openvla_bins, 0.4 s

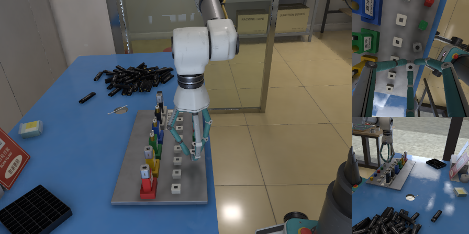R 47 95 764, 6 84 53, 94 12 -31, 20, tips 0 -16 199, 14 9 199, -14 8 199. Base. Camera 538, -6 -84 -54

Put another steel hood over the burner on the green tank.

76 91 120 131 153 144 7 128 128 128 128 128 128 128 128 128 128 128 128
